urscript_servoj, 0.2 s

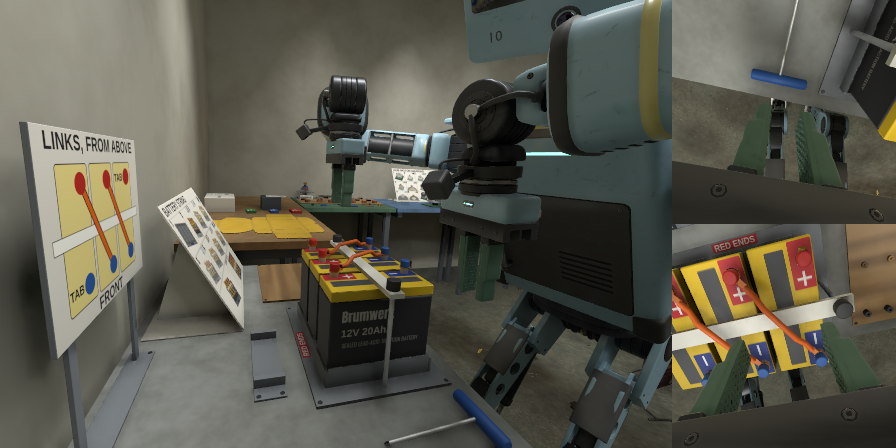R joints 121 50 -77 116 98 -103 77, 446 -225 280, 1 0 -100, -16 -99 0, 60. L joints 131 32 -101 116 101 -82 73, 416 105 208, -5 0 -100, -16 -99 1, 22. Torso joints 391. Base. Camera 751 364 352, -44 -88 -19, -90 44 5
servoj([2.1124, 0.8732, -1.3413, 2.0276, 1.7153, -1.7973, 1.3394]) # right
rq_move(116) # right
servoj([2.2857, 0.5624, -1.7607, 2.0328, 1.7616, -1.4285, 1.2735]) # left
rq_move(204) # left
set_torso([0.391])
set_base([0.000, 0.000, 0.0000])

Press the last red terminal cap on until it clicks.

servoj([2.2113, 0.8347, -1.3666, 2.0661, 1.8135, -1.7988, 1.4340]) # right
servoj([2.2829, 0.5616, -1.7625, 2.0321, 1.7596, -1.4267, 1.2734]) # left
set_torso([0.392])
set_base([0.000, 0.000, 0.0001])
